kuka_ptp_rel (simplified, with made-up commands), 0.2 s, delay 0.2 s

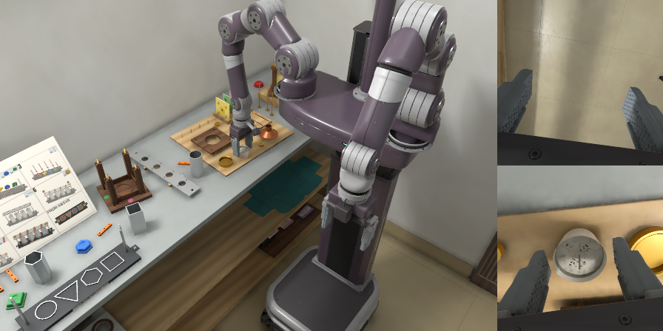R joints 95 53 52 86 0 -12 -5, 40 -436 44, 0 0 -100, 100 1 0, 66. L joints 3 13 28 110 0 29 -3, 388 207 332, 0 0 -100, 0 100 0, 94. Torso joints 899. Base. Camera 1034 479 1108, -57 -51 -65, -66 75 -1

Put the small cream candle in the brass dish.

R: PTP_REL {A1 -0.03, A2 0.07, A3 -0.05, A4 -0.07, A5 0.11, A6 0.19, A7 -0.09}
R: GRIP(25.6)
